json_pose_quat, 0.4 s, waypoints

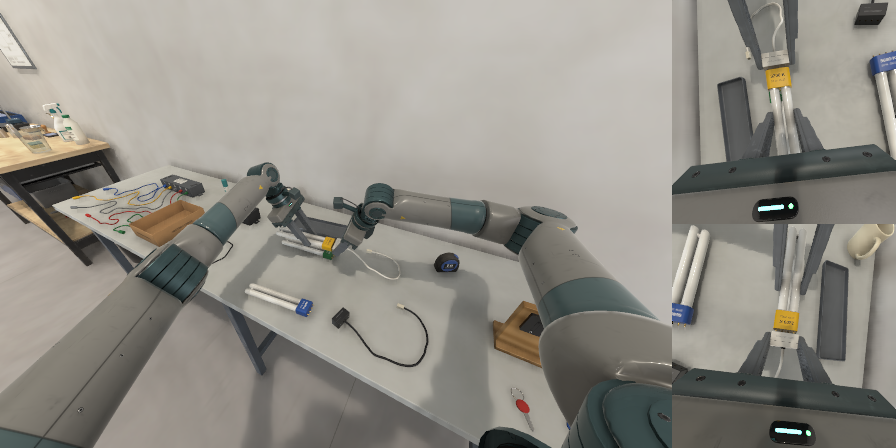R 667 -215 94, 45 23 -87, 75 -62 22, 47. L 738 -129 95, -10 -43 -90, -75 63 -22, 37. Camera 140 -30 597, 76 -25 -59, -31 -95 0
{"right": {"position": [0.667, -0.215, 0.094], "rotation": [0.001, -0.863, -0.434, -0.259], "gripper": 0.047}, "left": {"position": [0.738, -0.129, 0.095], "rotation": [0.132, 0.391, -0.893, 0.181], "gripper": 0.037}}

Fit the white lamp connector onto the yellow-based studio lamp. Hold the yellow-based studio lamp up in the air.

{"right": {"position": [0.679, -0.200, 0.094], "rotation": [0.005, -0.860, -0.433, -0.271], "gripper": 0.033}, "left": {"position": [0.736, -0.131, 0.095], "rotation": [0.142, 0.388, -0.892, 0.184], "gripper": 0.027}}
